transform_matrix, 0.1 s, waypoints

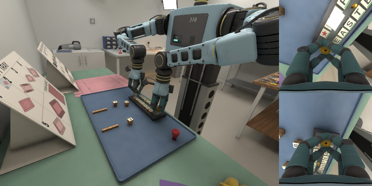R 329 -99 60, 0 0 -100, -96 -27 0, 0, tips 19 -1 127, 19 5 131, -19 5 131, -19 -1 129. L 324 105 59, 0 0 -100, -86 -52 0, 0, tips 19 0 128, 19 -8 132, -19 -5 130, -19 5 130. Base. Camera 671 471 374, -49 -75 -44, -85 52 6
right matrix: 0.268 -0.963 0.001 0.329 -0.963 -0.268 0.003 -0.099 -0.002 -0.001 -1.000 0.060; gripper: 0.000; thumb: 0.019 -0.001 0.127; index: 0.019 0.005 0.131; middle: -0.019 0.005 0.131; ring: -0.019 -0.001 0.129
left matrix: 0.516 -0.857 0.000 0.324 -0.857 -0.516 -0.002 0.105 0.002 0.000 -1.000 0.059; gripper: 0.000; thumb: 0.019 0.000 0.128; index: 0.019 -0.008 0.132; middle: -0.019 -0.005 0.130; ring: -0.019 0.005 0.130
base: 0.000 0.000 0.000

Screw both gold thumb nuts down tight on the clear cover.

right matrix: -0.599 -0.801 0.002 0.328 -0.801 0.599 0.001 -0.100 -0.001 -0.001 -1.000 0.060; thumb: 0.018 0.019 0.115; index: 0.019 -0.031 0.102; middle: -0.019 -0.030 0.102; ring: -0.019 0.031 0.102
left matrix: -0.355 -0.935 -0.002 0.323 -0.935 0.355 -0.001 0.105 0.002 0.001 -1.000 0.060; thumb: 0.018 -0.021 0.114; index: 0.019 0.032 0.100; middle: -0.019 0.029 0.102; ring: -0.019 -0.032 0.101
